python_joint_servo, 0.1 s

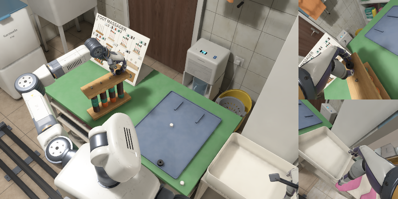R joints -33 69 76 117 86 -97 7, 354 -518 272, 0 0 -100, 100 0 0, 96, tips 15 -12 123, 21 106 124, 4 106 125, -13 107 122, -28 104 102. L joints 102 64 -93 90 93 -62 3, 614 353 219, -1 1 -100, -92 39 1, 33, tips 16 -22 124, 24 -70 126, 6 -71 125, -10 -41 63, -22 -40 56. Torso joints 674. Base. Camera -203 -269 1186, 57 31 -76, 48 -88 0
right.servo_j([-0.575, 1.209, 1.318, 2.037, 1.496, -1.693, 0.116])
right.gripper.move(0.096)
right.move_thumb(0.015, -0.012, 0.123)
right.move_index(0.021, 0.106, 0.124)
right.move_middle(0.004, 0.106, 0.125)
right.move_ring(-0.013, 0.107, 0.122)
right.move_little(-0.028, 0.104, 0.102)
left.servo_j([1.787, 1.125, -1.624, 1.566, 1.626, -1.077, 0.053])
left.gripper.move(0.033)
left.move_thumb(0.016, -0.022, 0.124)
left.move_index(0.024, -0.070, 0.126)
left.move_middle(0.006, -0.071, 0.125)
left.move_ring(-0.010, -0.041, 0.063)
left.move_little(-0.022, -0.040, 0.056)
torso.move(0.674)
base.move(0.000, 0.000, 0.000)

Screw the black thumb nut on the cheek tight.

right.servo_j([-0.575, 1.213, 1.319, 2.034, 1.497, -1.694, 0.116])
left.servo_j([1.862, 1.106, -1.712, 1.688, 1.321, -1.160, 0.692])
left.move_thumb(0.015, -0.022, 0.124)
left.move_index(0.023, -0.071, 0.126)
left.move_middle(0.006, -0.071, 0.126)
left.move_ring(-0.010, -0.041, 0.065)
left.move_little(-0.022, -0.039, 0.059)
torso.move(0.672)
